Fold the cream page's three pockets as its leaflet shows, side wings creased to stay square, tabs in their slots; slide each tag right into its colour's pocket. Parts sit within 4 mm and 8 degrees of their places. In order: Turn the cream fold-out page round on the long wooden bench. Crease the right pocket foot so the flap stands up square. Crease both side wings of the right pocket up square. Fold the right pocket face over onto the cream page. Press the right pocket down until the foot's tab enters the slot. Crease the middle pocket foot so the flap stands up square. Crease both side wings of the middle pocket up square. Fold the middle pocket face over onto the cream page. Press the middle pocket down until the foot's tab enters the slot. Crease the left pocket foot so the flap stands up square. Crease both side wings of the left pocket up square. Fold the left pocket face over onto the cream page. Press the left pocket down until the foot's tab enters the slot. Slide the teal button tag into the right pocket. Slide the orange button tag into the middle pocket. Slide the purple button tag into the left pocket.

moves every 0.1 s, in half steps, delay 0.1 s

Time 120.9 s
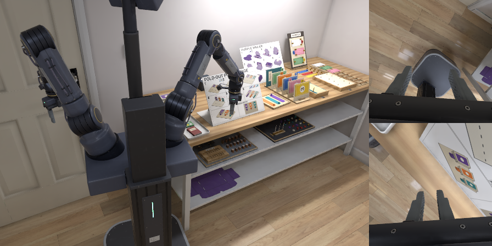C532 R576708618500600501512499599021e533592585 L352685557500600500562500579065e375573505

B493495502
B482487506
B470477510
B461470513
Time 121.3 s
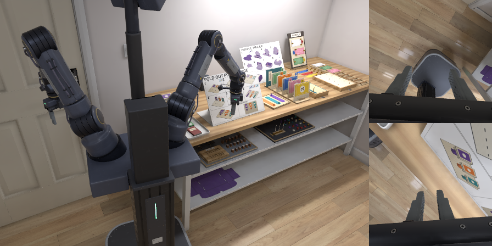C532 R579708617500600501511499599021e536592583 L356686553500600500561500580065e378573502

B456466514
B455466514
R498500501500498500500 B461470512
B470477510
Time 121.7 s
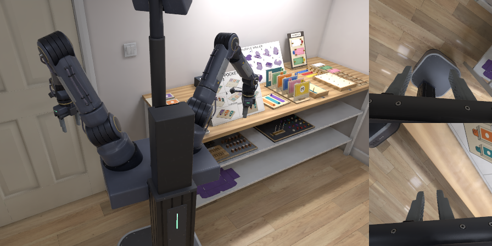C532 R595708608500600501507499600021e552592574 L375685535500600500557500582065e398573486

R496498501 B481486506
B493494503
B500493501
B502485502
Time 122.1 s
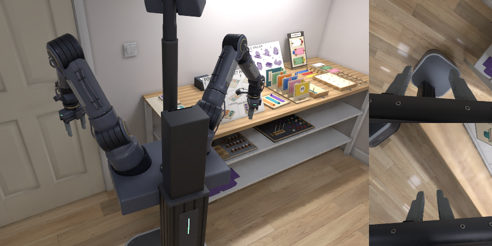C532 R601708606500600501505499600021e560592570 L382685529500600500556500583065e408573479

B501475504
B501465505
B501456506
B502449507
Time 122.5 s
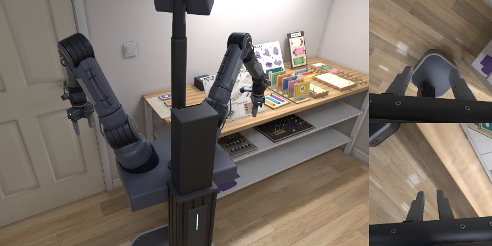C532 R610707613500600501504499600021e568592575 L391685534500600500555500584065e417573483

B502444508
B503439509
B503435510
B503433510
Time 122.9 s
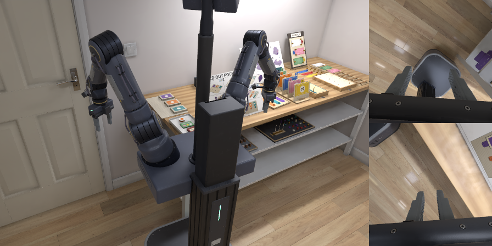C532 R629708627500600501501499600021e587592588 L413685542500600500553500585065e438573492

B503431510
B503431510
B503432510
B503437509
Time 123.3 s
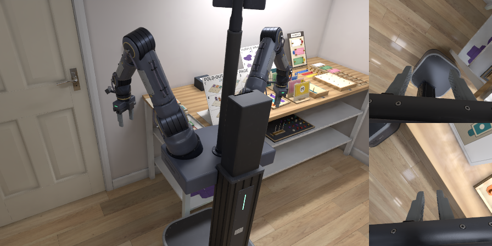C532 R652708645500600501498499600021e611592604 L438685553500600500550500587065e465573503

B503442508
B503447508
B502453507
B501461506
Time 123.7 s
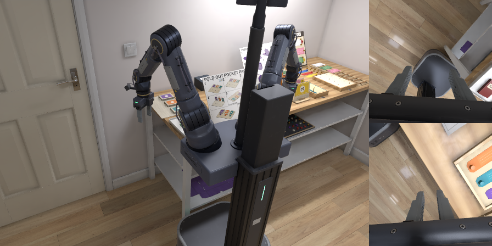C532 R669708659500600501496499600021e630592618 L459685563500600500548500588065e487573514

B501471504
B501480503
B500490501
hold
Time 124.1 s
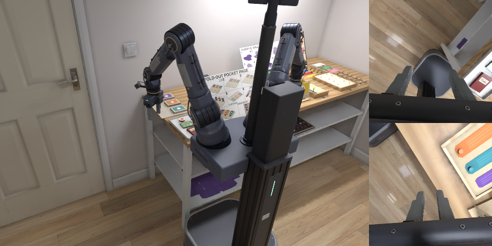C532 R678708666499600501494499600021e641592626 L468685567500600500547500588065e499573520

hold
hold
hold
hold
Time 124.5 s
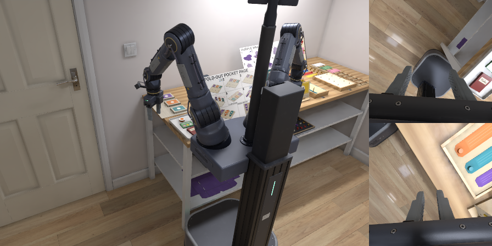C532 R678708666500600501494499600021e642592626 L468685567500600500547500588065e500573520

hold
hold
R494496518500498500500
R488494544500494500500
R481494568500478500500
